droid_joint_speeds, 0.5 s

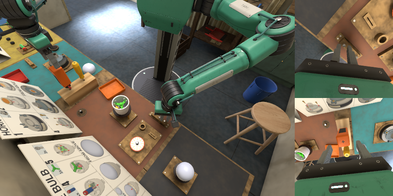R joints 99 34 -87 71 -85 99 -129, 717 -256 257, 0 1 -100, -25 -97 -1, 70. L joints 102 37 -123 89 101 -65 68, 646 247 45, 0 0 -100, 37 -93 0, 18. Torso joints 595. Base. Camera 958 278 657, -52 -21 -83, -43 90 3

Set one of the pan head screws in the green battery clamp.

[0.00, 0.00, 0.00, 0.00, 0.00, 0.00, 0.00, 0.36, -0.01, 0.00, 0.00, -0.01, 0.00, 0.00, 0.00, 1.00, 0.000, 0.000, 0.000, 0.000]
